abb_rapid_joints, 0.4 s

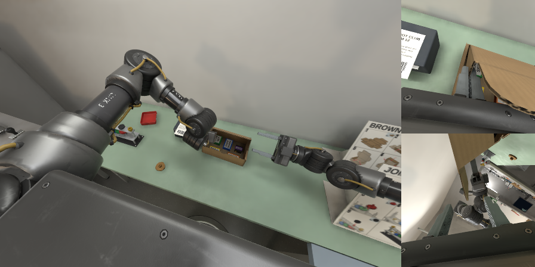R joints 68 51 -107 105 15 32 22, 490 -107 217, 9 100 -1, -73 6 -68, 60. L joints 93 12 -120 119 -74 -56 21, 544 116 130, 71 -6 -70, -3 -100 5, 2. Torso joints 734. Base. Camera 123 21 664, 60 19 -78, 30 -95 0
T_ROB_R: MoveAbsJ [68.5,51.4,-106.6,105.0,15.2,32.0,21.5], vmax, fine, tool0;
T_ROB_R: g_MoveTo 60.0;
T_ROB_L: MoveAbsJ [92.6,11.9,-120.1,119.0,-74.3,-56.4,20.6], vmax, fine, tool0;
T_ROB_L: g_MoveTo 2.0;
Set_torso [734.1];
Set_base [0.0,0.0,0.0];

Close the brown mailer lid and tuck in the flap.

T_ROB_R: MoveAbsJ [68.0,46.1,-105.9,104.9,15.2,27.1,21.4], vmax, fine, tool0;
T_ROB_R: g_MoveTo 15.9;
T_ROB_L: MoveAbsJ [92.4,11.8,-120.1,118.9,-74.2,-56.8,20.7], vmax, fine, tool0;
T_ROB_L: g_MoveTo 0.1;
